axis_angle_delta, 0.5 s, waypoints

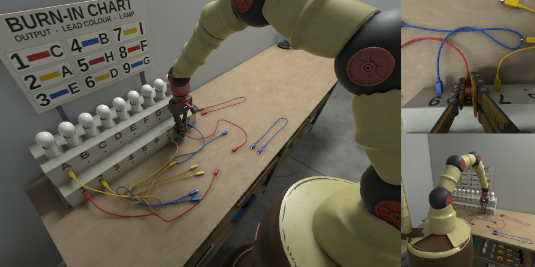R 620 -296 45, 0 0 -100, 30 96 0, 12. Base. Camera 279 290 688, 28 -66 -70, -91 -41 2

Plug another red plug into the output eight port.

position: -0.4 0.1 -0.1; rotation: 0.56 0.83 0.01 0.1; gripper: 0.0
base: 0.0 0.0 0.0
